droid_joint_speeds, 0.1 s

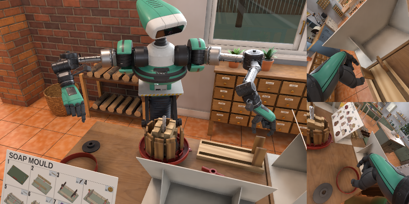R joints 96 83 -73 101 101 -69 -12, 506 -368 1052, 1 0 -100, 86 51 1, 28, tips 15 17 124, 15 77 125, 6 43 74, -10 40 66, -21 39 60. L joints 106 68 -100 100 57 -95 100, 531 424 953, -1 0 -100, -36 -93 1, 28, tips 15 -17 124, 15 -76 125, 6 -44 74, -10 -40 66, -22 -39 60. Torso joints 233. Base. Camera 1321 -72 1598, -86 2 -51, 3 100 -2

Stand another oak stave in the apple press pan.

[0.01, 0.00, 0.01, 0.00, 0.00, -0.01, 0.00, 0.70, 0.000, 0.000, 0.000, 0.000, 0.000, 0.000, 0.000, 0.000, 0.000, 0.000, 0.000, 0.000, 0.000, 0.000, 0.000, 0.06, -0.01, -0.17, -0.01, -0.01, 0.10, 0.11, 0.71, 0.000, 0.000, 0.000, 0.000, 0.000, 0.000, 0.000, 0.000, 0.000, 0.000, 0.000, 0.000, 0.000, 0.000, 0.000, -0.003, 0.000, 0.000, 0.00]
